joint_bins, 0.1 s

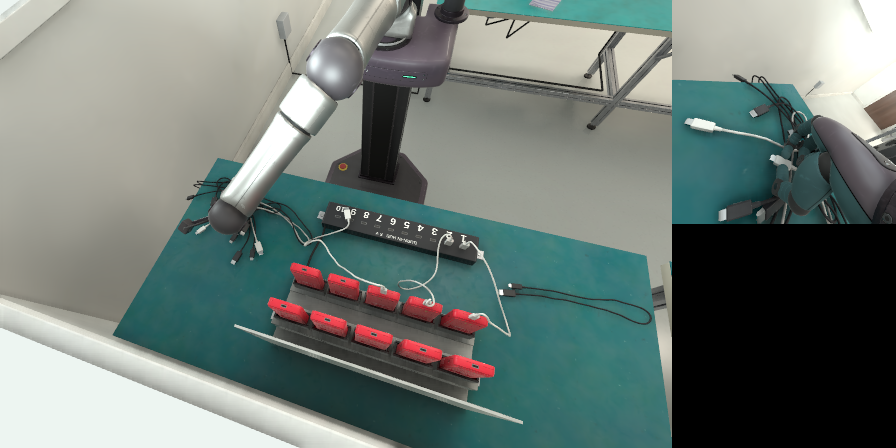R joints 4 84 -35 49 2 76 126, 553 -286 12, -6 -6 -100, -81 -58 8, 2, tips 17 34 107, 19 56 108, 7 45 63, -10 42 56, -22 41 51. Torso joints 746. Base. Camera 865 135 754, -42 -18 -89, -29 96 -6

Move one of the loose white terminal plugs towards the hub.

123 125 128 136 124 117 121 0 128 128 128 128 128 128 128 128 128 128 128 128 128 128 128 128 128 128 128
